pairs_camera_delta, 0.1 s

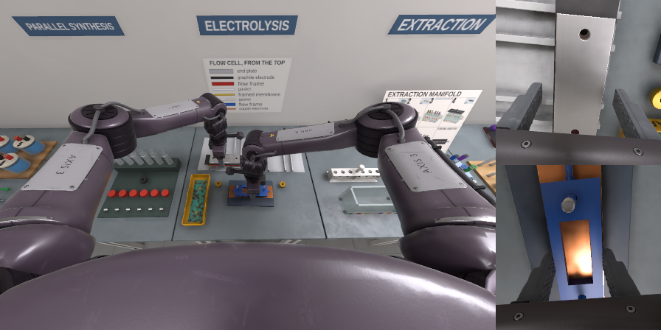R 21 107 707, 0 54 84, 2 -84 54, 49. L -116 -35 774, 0 53 84, -2 84 -53, 76. Base. Head 0 57. Camera 1545, 0 -54 -84

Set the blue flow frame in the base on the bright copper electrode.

R: position x=+0 y=+0 z=+0 grip=-7 | L: position x=+0 y=+3 z=+4 rotation rx=+0.1 ry=+0.0 rz=+0.0 | base forward=+0 left=+0 turn_left=+0.0 | head pan=+0.1 tilt=-0.1
